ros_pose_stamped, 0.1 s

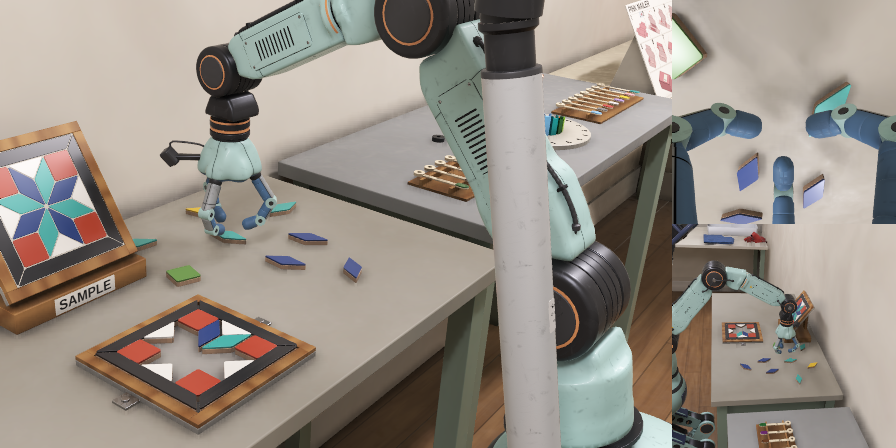R 510 -4 41, 0 1 -100, 18 -98 -1, 39, tips 0 -28 132, 24 13 132, -24 13 133. Base. Camera -327 895 597, 53 -75 -40, -80 -59 5
pose: {position: {x: 0.5101, y: -0.0043, z: 0.0415}, orientation: {x: -0.996, y: -0.091, z: -0.001, w: 0.006}}
gripper: {position: 0.0393}
thumb: {thumb_x: 0.0000, thumb_y: -0.0278, thumb_z: 0.1324}
index: {index_x: 0.0242, index_y: 0.0134, index_z: 0.1325}
middle: {middle_x: -0.0240, middle_y: 0.0133, middle_z: 0.1328}
base: {forward: 0.0000, left: 0.0000, turn_left: 0.000}

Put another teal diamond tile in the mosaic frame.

pose: {position: {x: 0.5367, y: -0.0322, z: 0.0285}, orientation: {x: -0.995, y: -0.096, z: -0.003, w: 0.002}}
index: {index_x: 0.0242, index_y: 0.0131, index_z: 0.1325}
middle: {middle_x: -0.0237, middle_y: 0.0132, middle_z: 0.1328}
